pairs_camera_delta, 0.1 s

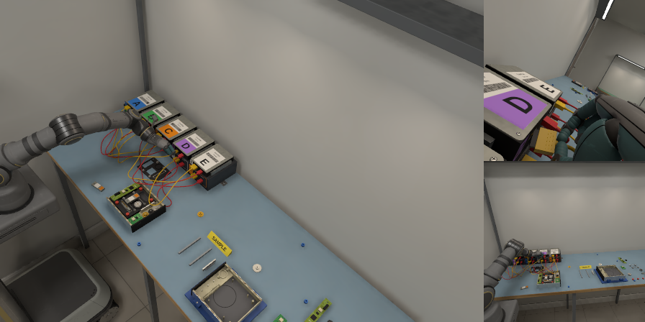R -282 -25 1551, 43 64 64, 64 28 -71, 0, tips 13 31 90, 17 41 92, 5 37 55. Base. Camera 1203, 10 -69 -72

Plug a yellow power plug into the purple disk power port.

position x=+1 y=-2 z=+2 rotation rx=+2.9 ry=+2.0 rz=-0.2 thumb thumb_x=+2 thumb_y=+9 thumb_z=-4 index index_x=+2 index_y=-7 index_z=-5 middle middle_x=+0 middle_y=+0 middle_z=-1
